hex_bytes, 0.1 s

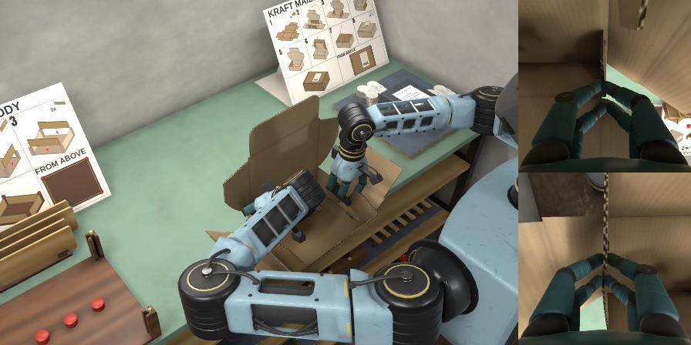R 206 959 937, 0 100 0, -77 0 -64, 0, tips 18 -6 131, 19 8 131, -19 5 131, -19 -9 131. L -4 913 835, -39 79 47, -77 0 -64, 0, tips 18 2 130, 19 -9 133, -19 -3 131, -19 9 131. Base. Camera 1808, 0 69 73, 100 0 0

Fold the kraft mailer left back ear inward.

7F980880F800800800FFF800800800800800800800800800800800800800800800800800800FFF800800800800800800800800800800800800800800800
